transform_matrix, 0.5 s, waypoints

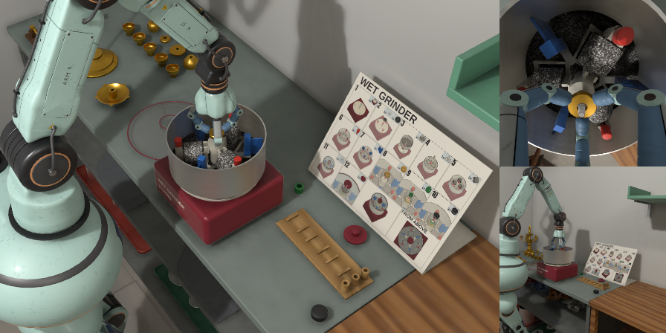R 390 -21 227, 0 0 -100, 48 -87 0, 30, tips 0 -24 132, 20 11 132, -20 11 131. Base. Camera -258 -1009 1365, 41 55 -73, 80 -60 0
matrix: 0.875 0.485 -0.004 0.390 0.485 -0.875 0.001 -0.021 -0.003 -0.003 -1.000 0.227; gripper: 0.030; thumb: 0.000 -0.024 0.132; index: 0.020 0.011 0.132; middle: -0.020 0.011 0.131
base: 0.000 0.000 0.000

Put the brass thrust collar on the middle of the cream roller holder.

matrix: 0.874 0.485 -0.003 0.391 0.485 -0.874 0.001 -0.021 -0.002 -0.003 -1.000 0.206; gripper: 0.015; thumb: 0.000 -0.019 0.130; index: 0.014 0.007 0.128; middle: -0.015 0.008 0.128
